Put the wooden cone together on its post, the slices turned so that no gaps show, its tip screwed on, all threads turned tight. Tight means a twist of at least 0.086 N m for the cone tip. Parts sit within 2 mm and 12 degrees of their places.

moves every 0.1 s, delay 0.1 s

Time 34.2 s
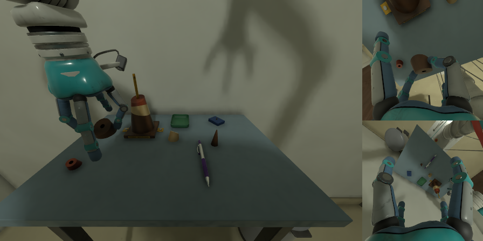C528 R536453304500600499401500513126t500427623i572500623m500572623r428500623e592413261 L463531302504599510592493539034t500523623i582500619m500475623r422500620e396445294

L502476522502464494500
L503475522502464494500i498500501
L503475521502464493500
L502475522502463492500
L502476522501463492500i498500501e501491496
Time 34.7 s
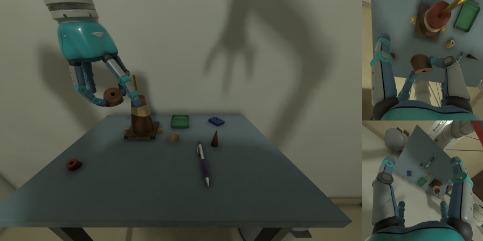C528 R536453304500600499401500513126t500427623i572500623m500572623r428500623e593413261 L464519315507598517544482588034t500523623i580500620m500475623r425500622e395440291

L503475521501464492500e503489496
L503475521501464491500e503491497
L503475521501464490500e502492497
L503475522501464490500
L503476521500464489500
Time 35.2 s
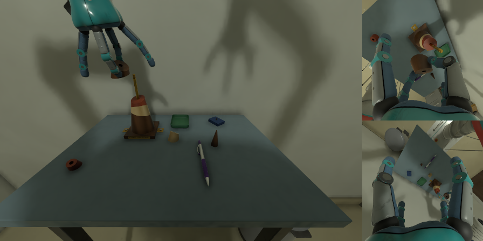C528 R536453304500600499401500513126t500427623i572500623m500572623r428500623e593413261 L466506327510597524475479594034t500523623i578500621m500475623r425500622e395435288

L503475521500465489500
L502476521500465489500
L502481518500470490500
L502488513500476491500
L501497506500484494500
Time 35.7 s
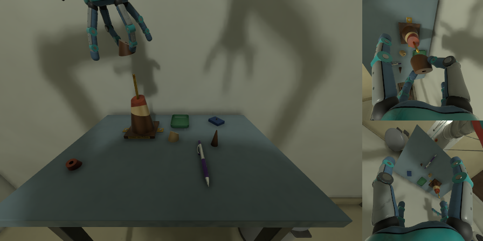C528 R536453304500600499401500513126t500427623i572500623m500572623r428500623e592413261 L467495339512595530422490561034t500523623i578500621m500475623r425500622e398432288

L500504501500490496500
Le500499500
hold
L500499499
hold
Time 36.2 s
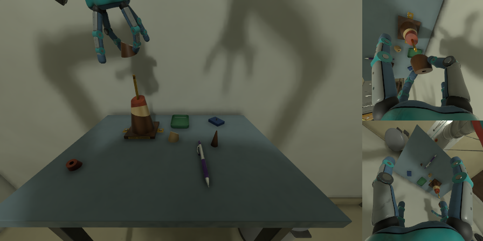C528 R536453304500600499401500513126t500427623i572500623m500572623r428500623e592413261 L468496340513594532414494551034t500523623i578500621m500475623r425500622e398432288

hold
hold
L500504499500499500500
L500511499
L500516499500499499500
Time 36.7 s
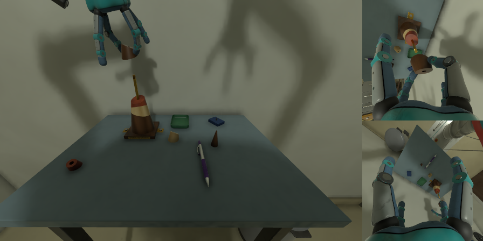C528 R536453304500600499401500513126t500427623i572500623m500572623r428500623e593413261 L468498340512594532414494550034t500523623i578500621m500475623r425500622e398433289

L500517499
L500516499
L500514499
L500510499
L499506499
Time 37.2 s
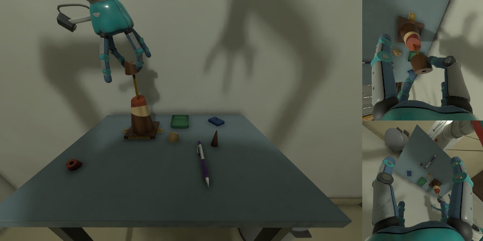C528 R536453304500600499401500513126t500427623i572500623m500572623r428500623e593413261 L468507340513594531413495550034t500523623i578500621m500475623r425500622e398436291

L499504499
L500504499
L500505499
L500506500499499500500
L500509500
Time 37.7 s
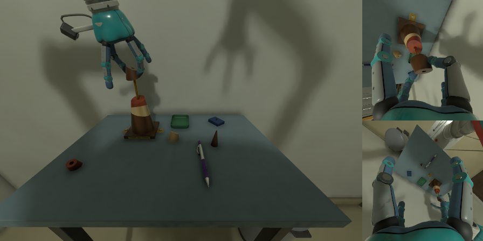C528 R536453304500600499401500513126t500427623i572500623m500572623r428500623e593413261 L468511340513594531413495550034t500522623i578500621m500475623r425500622e398438292

L500513500
L499521500e502507504
L499526500e505509506
L500525500
L500519500501500500500
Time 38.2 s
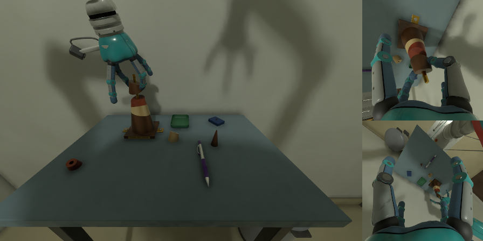C528 R536453304500600499401500513126t500427623i572500623m500572623r428500623e592413261 L468521340513594531413496549034t500522623i578500621m500475623r425500622e400441294

L500513500
L500507500
L499503500t500492497i499500500m500515494
L499501500
hold
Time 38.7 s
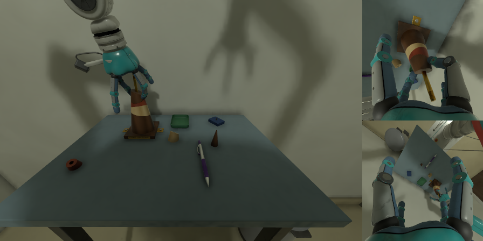C528 R536453304500600499401500513126t500427623i572500623m500572623r428500623e592413261 L468527340513594531413496549034t500522623i577500621m500475623r425500622e401445296

Li498500501
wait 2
Lt500496499i500500499m500508498
Lt500500501i501500499m500501500
Lt500501500m500499500
Lt500503500m500497500
Lt500504499m500497499
Lt500507500i506500497m500495500r494500497
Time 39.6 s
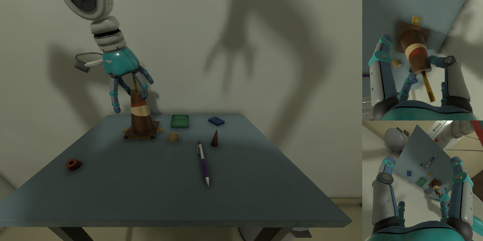C528 R536453304500600499401500513126t500427623i572500623m500572623r428500623e592413261 L468527340513594531413496549039t500524623i576500621m500472624r425500622e401445296

Li510500495m500496500r487500493
Li515500491m500498500r486500492
L501497499t500502500i513500492r489500493
L500489499i509500493r491500493
L500478499i506500495r493500494
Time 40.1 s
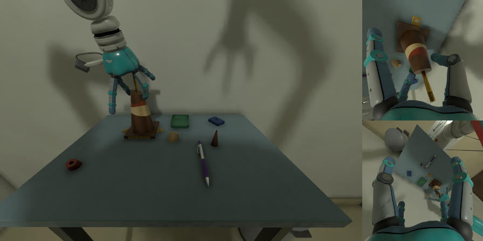C528 R536453304500600499401500513126t500427623i572500623m500572623r428500623e592413261 L468526340513594531413496549049t500531623i592500612m500468623r411500614e401445296

L500468498
L500462499i502500498r497500498
L500467499
L500476499e500488494
L500486499i502500498
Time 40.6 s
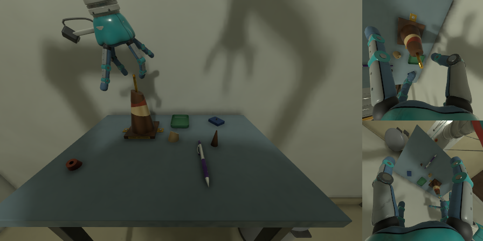C528 R536453304500600499401500513126t500427623i572500623m500572623r428500623e592413261 L468511340513594531413495549050t500531623i592500612m500468623r404500608e399439292

L500492499
L500496499i502500498
hold
Lr500500499
hold
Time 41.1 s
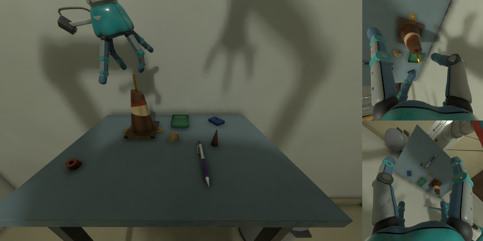C528 R536453304500600499401500513126t500427623i572500623m500572623r428500623e592413261 L468508340513594531413495549050t500531623i590500614m500468623r404500609e399436291

Lt500504500m500497500
Li495500504r500500499
Lt500503500i497500503r500500501
Li487500508
Li486500508
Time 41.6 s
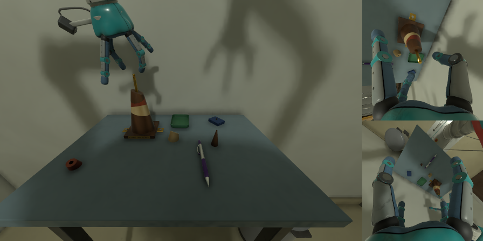C528 R536453304500600499401500513126t500427623i572500623m500572623r428500623e592413261 L468508340513594531413495549056t500535623i586500617m500466623r404500608e399436291

Li486500507r501500500
Li486500506r498500498
Li488500505r497500497
Li489500503
Li492500502r496500496
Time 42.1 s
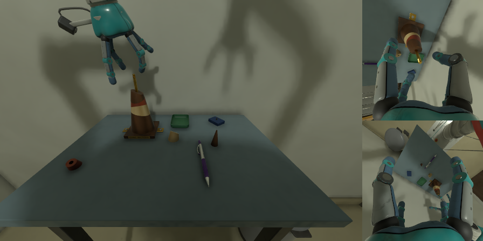C528 R536453304500600499401500513126t500427623i572500623m500572623r428500623e592413261 L468508340513594531413495549056t500535623i567500626m500466623r404500609e399436291

hold
Li495500501
Li495500500
L500497499500501500500i495500500
L503493498500504501500i496500500
L508489497500509503500i495500500
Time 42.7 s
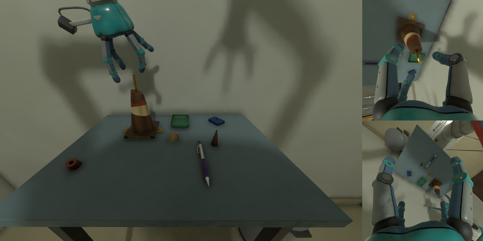C528 R536453304500600499401500513126t500427623i572500623m500572623r428500623e592413261 L468507340513594531414495550056t500535623i555500628m500466623r403500608e399436291

L517490493501518507500i494500500
L524494490501527510500
L529495488501534511500i495500499
L531496488501536511500i495500499
L530498489501537511500i496500499
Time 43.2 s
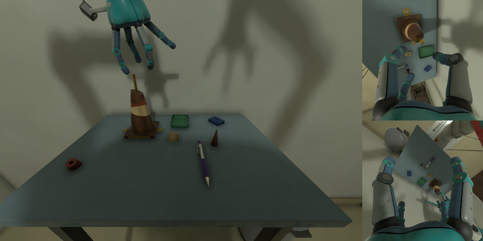C528 R536453304500600499401500513126t500427623i572500623m500572623r428500623e592413261 L479504335511596527447483583056t500535623i548500628m500466623r403500608e406435294

L528501489501538511500i495500499e526500508
L523505491501538511500i495500499
L520509492501538510500i495500499
L516514493500538509500i496500498
L512518495500538509500i496500498
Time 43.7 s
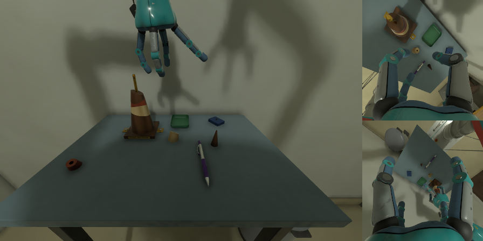C528 R536453304500600499401500513126t500427623i572500623m500572623r428500623e592413261 L493508330509597521518478596056t500535623i541500626m500466623r403500607e419437298

L508524497500539509500i496500498
L504528498500539508500i496500498
L501530499500538507500
L500531499499539507500e507518506
L500531500499539507500
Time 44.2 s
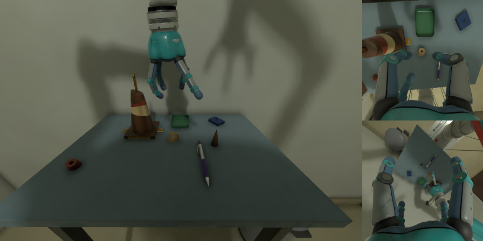C528 R536453304500600499401500513126t500427623i572500623m500572623r428500623e593413261 L496523329506599515580486559056t500535623i535500623m500466623r402500607e425447303

L500532500499539506500
L500532500499539505500
L500532499499538505500
L500527499499533504500
L500521499499527503500
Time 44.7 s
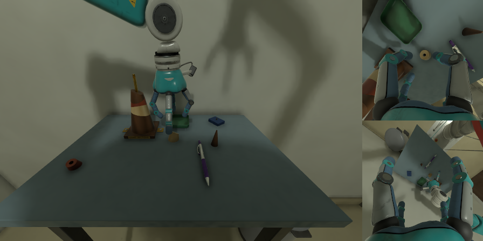C528 R536453304500600499401500513126t500427623i572500623m500572623r428500623e592413261 L496541329504600509600497491056t500535623i535500623m500466623r402500607e428459306

L500513500499518502500
L500508499499511501500
hold
L500499499500501500500
hold
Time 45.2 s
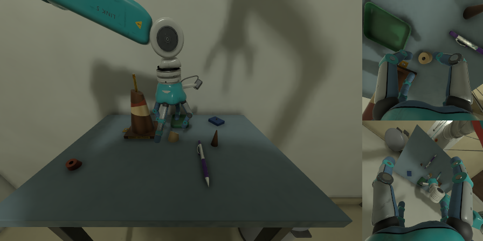C528 R536453304500600499401500513126t500427623i572500623m500572623r428500623e592413261 L496547329503600506594499467056t500535623i535500623m500466623r402500607e430464306

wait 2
L501504499501502500500r498500498
L501510498501504500500
L501515497500504500500
L501518498r498500498
L500515499
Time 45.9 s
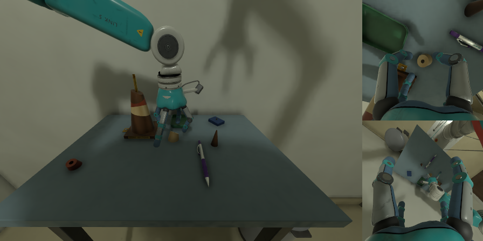C528 R536453304500600499401500513126t500427623i572500623m500572623r428500623e592413261 L496551329503600506593500463056t500535623i535500623m500466623r401500606e431467307

L500511499
L500506499
L500502500
hold
L500499499
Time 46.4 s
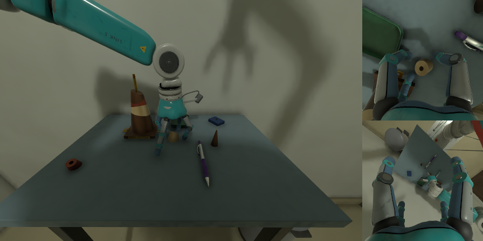C528 R536453304500600499401500513126t500427623i572500623m500572623r428500623e592413261 L496557329503600506593500462056t500535623i535500623m500466623r400500604e432471307

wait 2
Lt500495500m500503500
Lt500498502m500502501
Lt500498502m500502501
Lt500497502m500502501
Lt500495501m500502501
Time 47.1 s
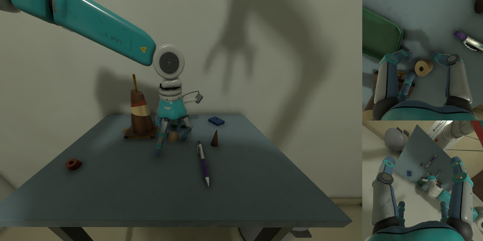C528 R536453304500600499401500513126t500427623i572500623m500572623r428500623e592413261 L496557329503600506593500462052t500532625i535500623m500467624r400500604e432471307

Lt500494500m500502501
Lt500493499m500503501
Lt500492498
Lt500493498m500503500
Lt500493499m500504500
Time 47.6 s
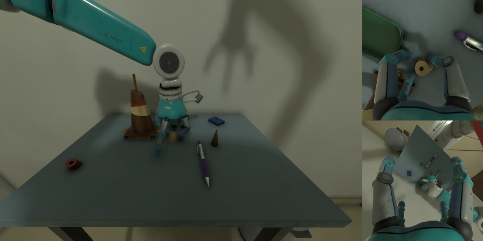C528 R536453304500600499401500513126t500427623i572500623m500572623r428500623e592413261 L496557329503600507593500462041t500524625i535500623m500470625r400500604e432471307

hold
hold
Lm500503499
Lm500505499
hold
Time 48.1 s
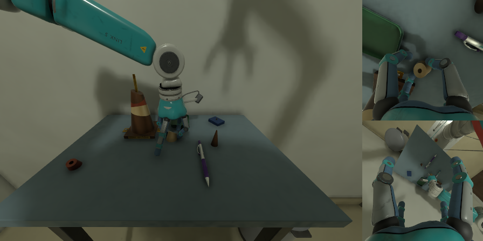C528 R536453304500600499401500513126t500427623i572500623m500572623r428500623e592413261 L496557329503600507593500462031t500517624i535500623m500473625r400500604e432471307

Lm500504499
Lt500499499
Lt500499498
Lm500503499
Lt500498498
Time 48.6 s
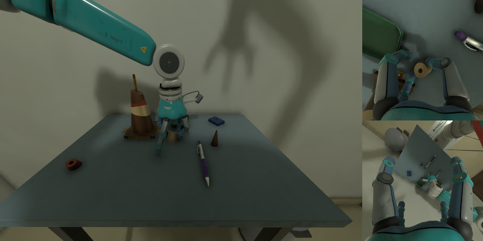C528 R536453304500600499401500513126t500427623i572500623m500572623r428500623e592413261 L496557329503600506593500462029t500517623i535500623m500475625r400500604e432471307

hold
Lt500497500m500504499
hold
hold
L500489499500493501500
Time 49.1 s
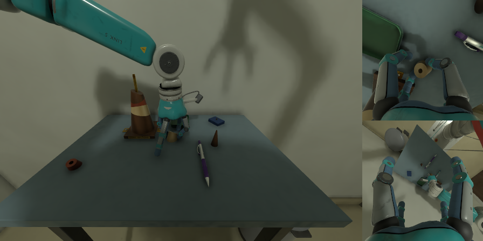C528 R536453304500600499401500513126t500427623i572500623m500572623r428500623e592413261 L496557329503600506593500462028t500517623i535500623m500475625r400500604e432471307

L500479499499485503500
L501468499500478504500
L501461499500472505500e510472499
L500454499501467506500e512469497
L500451499502464507500
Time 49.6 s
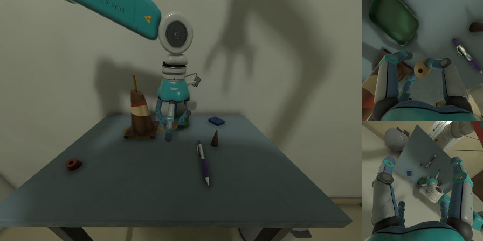C528 R536453304500600499401500513126t500427623i572500623m500572623r428500623e592413261 L496542329494600506600506500028t500517623i535500623m500475625r400500604e435462306

L500450499503463507500
L499452499504464507500
L494454502505465507500
L488457505506465508500
L479461509507465508500
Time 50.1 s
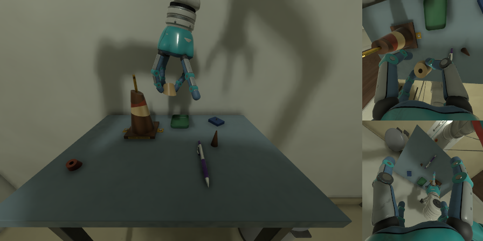C528 R536453304500600499401500513126t500427623i572500623m500572623r428500623e592413261 L494517330478597504576515563028t500517623i535500623m500475625r400500604e440447303

L471465513509466508500
L464468516510467508500
L461471517510468507500
L465476515509473506500
L472480512508478506500
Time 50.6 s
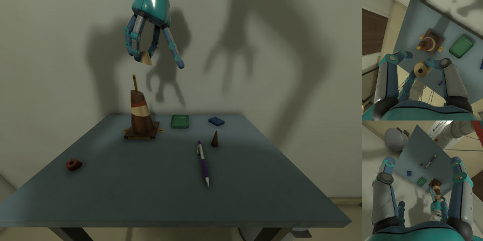C528 R536453304500600499401500513126t500427623i572500623m500572623r428500623e593413261 L476500338463593501522507597028t500517623i535500623m500475625r400500604e436436299

L481486508506485505500
L489491505504492503500e500494497
L495496502502497501500
hold
L500498499500500500500
